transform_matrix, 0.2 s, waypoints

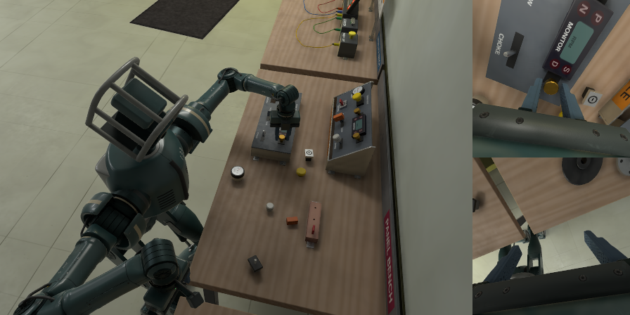R 328 -348 244, 1 0 -100, 0 -100 0, 110. L 346 442 88, 0 0 -100, 92 40 0, 32. Base. Camera 595 -599 1107, -27 62 -73, 92 40 0
right matrix: 1.000 0.000 0.007 0.328 0.000 -1.000 -0.003 -0.348 0.007 0.003 -1.000 0.244; gripper: 0.110
left matrix: -0.399 0.917 -0.002 0.346 0.917 0.399 0.002 0.442 0.003 -0.001 -1.000 0.088; gripper: 0.032
base: 0.000 0.000 0.000

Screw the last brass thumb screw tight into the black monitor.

left matrix: -0.393 0.919 -0.001 0.346 0.919 0.393 0.003 0.442 0.003 0.000 -1.000 0.088; gripper: 0.001
